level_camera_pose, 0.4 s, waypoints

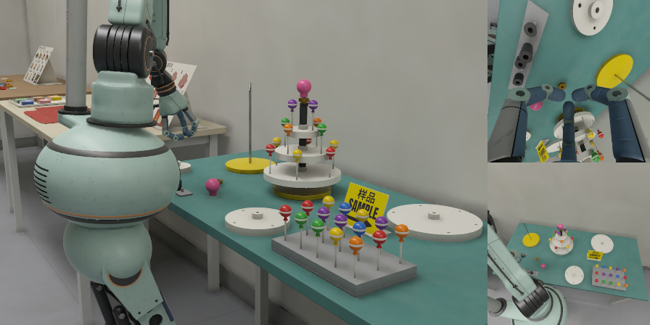R -177 355 1739, 33 93 17, 80 -37 47, 12, tips 0 -14 133, 12 7 132, -12 7 132. Base. Camera 499, 0 24 97, 100 0 0
R456589685533593517580463547012t500500500i500500500m500500500 B500500500

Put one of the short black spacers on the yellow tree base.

R443596687545589500589455505013
